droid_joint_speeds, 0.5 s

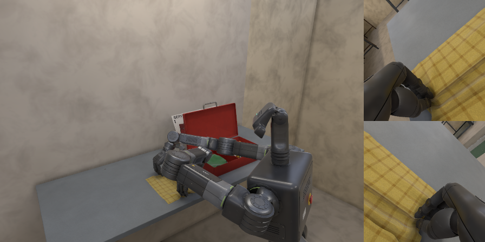R joints 89 9 -65 32 95 -73 -57, 681 -68 18, 0 -1 -100, 30 96 -1, 0, tips 15 39 125, 24 50 126, 4 48 126, -13 47 122, -27 49 109. L joints 109 0 -109 89 85 -104 150, 476 6 19, 0 0 -100, -43 -90 0, 0, tips 12 -40 125, 22 -49 125, 4 -52 125, -12 -47 122, -27 -49 110. Torso joints 208. Base. Camera -134 865 782, 55 -76 -34, -82 -58 -1

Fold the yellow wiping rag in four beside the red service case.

[0.10, 0.02, 0.03, 0.04, -0.01, -0.09, 0.08, 1.00, 0.000, 0.000, 0.000, 0.000, 0.000, 0.000, 0.000, 0.000, 0.000, 0.000, 0.000, 0.000, 0.000, 0.000, 0.000, 0.13, 0.02, 0.07, 0.00, 0.10, -0.07, -0.06, 1.00, 0.000, 0.000, 0.000, 0.000, 0.000, 0.000, 0.000, 0.000, 0.000, 0.000, 0.000, 0.000, 0.000, 0.000, 0.000, -0.002, 0.000, 0.000, 0.000]
